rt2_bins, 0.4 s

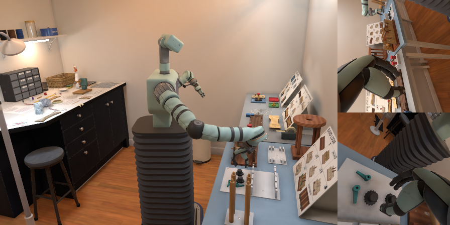R 425 -392 95, 12 -4 -99, -79 60 -13, 42, tips 12 12 104, 20 67 105, 5 67 105. L 234 484 222, 50 18 -84, -37 93 -2, 23, tips 13 -22 105, 20 -57 106, 6 -57 105. Base. Camera 236 -1624 818, -13 94 -33, 99 11 -6

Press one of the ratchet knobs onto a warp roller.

0 128 125 104 136 151 135 120 128 128 128 128 128 128 128 128 128 128 128 128 128 128 128 183 128 128 128 128 128 128 128 128 128 128 128 128
